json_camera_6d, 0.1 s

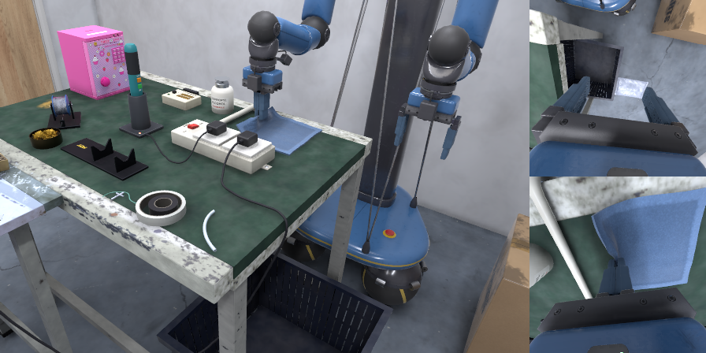R -9 -170 1076, -3 85 52, 82 32 -47, 4. L 356 -70 902, -3 85 52, 82 32 -47, 94. Camera 1210, 4 -85 -52
{"right": {"position": [-0.009, -0.170, 1.076], "rotation": [0.565, -0.414, 0.714, 0.825, 0.317, -0.468], "gripper": 0.004}, "left": {"position": [0.356, -0.070, 0.902], "rotation": [0.571, -0.414, 0.709, 0.820, 0.324, -0.472], "gripper": 0.094}}

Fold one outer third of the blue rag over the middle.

{"right": {"position": [0.011, -0.170, 1.060], "rotation": [0.565, -0.415, 0.713, 0.825, 0.317, -0.468], "gripper": 0.005}, "left": {"position": [0.357, -0.070, 0.902], "rotation": [0.571, -0.413, 0.709, 0.820, 0.324, -0.471], "gripper": 0.094}}
